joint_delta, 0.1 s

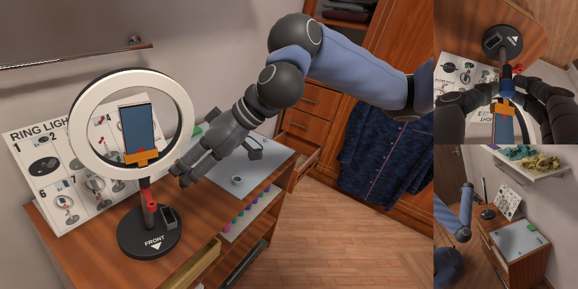R joints 19 48 -34 138 -74 -55 26, 584 -169 268, 56 26 -79, -33 94 7, 18, tips 0 -20 175, 15 21 177, -15 20 177. Torso joints 856. Base. Camera 305 154 617, 44 -70 -56, -82 -57 7

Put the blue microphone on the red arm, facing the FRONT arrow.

R578443442484411475581485t500526488i500478491m500480492 B500500500
